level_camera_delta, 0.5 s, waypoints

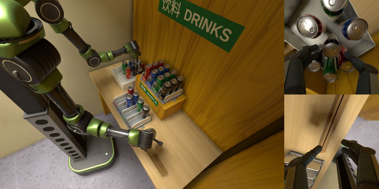R 92 880 323, 0 100 -1, -48 -1 -88, 49, tips 0 -33 145, 12 32 146, -12 33 146. L -8 847 1095, 0 100 0, 26 0 97, 66, tips 0 42 145, 12 -41 147, -12 -41 146. Base. Camera 1010, 5 77 64, 100 -6 0

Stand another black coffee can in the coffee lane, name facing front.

R500500500500500500501t500500500i500500500m500500500 L500531500500500500483t500491500i500509500m500509500 B500500500
